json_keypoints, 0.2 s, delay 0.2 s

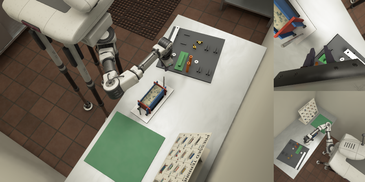R 584 95 112, 1 -1 -100, -87 50 -1, 30. Base. Camera 964 -615 1416, -30 33 -89, 85 53 -9
{"arm": {"points": [582.8, 96.2, 231.7, 605.4, 82.9, 112.0, 562.1, 107.5, 111.4]}, "base": [0.0, 0.0, 0.000]}

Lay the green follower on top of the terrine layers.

{"arm": {"points": [605.4, 171.9, 216.5, 630.8, 167.2, 96.7, 581.6, 174.8, 96.3]}, "base": [-0.1, 0.0, 0.000]}
